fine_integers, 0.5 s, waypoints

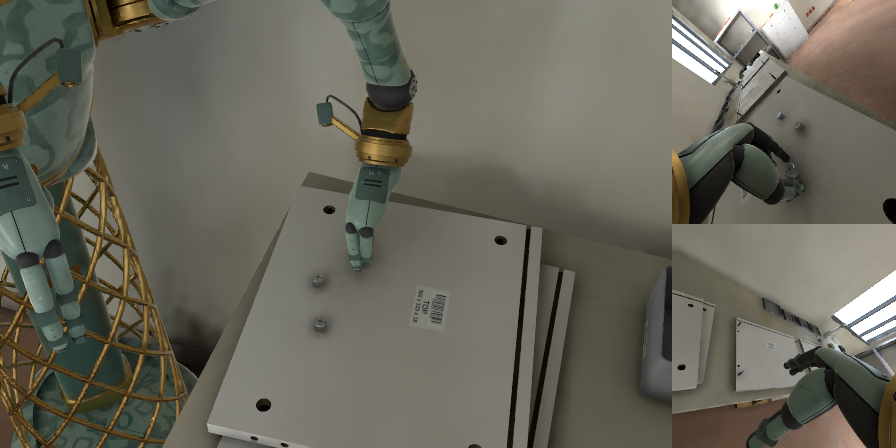R 401 17 280, 0 0 -100, 100 0 0, 81, tips 13 -10 103, 18 89 104, 3 90 105. L 297 349 52, 1 0 -100, -80 60 0, 16, tips 12 -19 104, 13 -59 105, 5 -37 62. Camera 832 38 754, -61 32 -73, 44 90 2
40066,1729,27968,-22207,-22215,26,8060,1258,-1032,10331,1784,8896,10429,337,8961,10529,29730,34879,5181,-13955,28069,14,1587,1230,-1939,10416,1262,-5909,10506,513,-3663,6242

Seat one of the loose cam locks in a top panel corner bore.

40060,1744,27963,-22207,-22217,29,8060,1258,-1031,10331,1784,8896,10429,337,8961,10529,29724,34870,5190,-13951,28071,6,571,1241,-2580,10417,1276,-5156,10516,506,-3665,6172
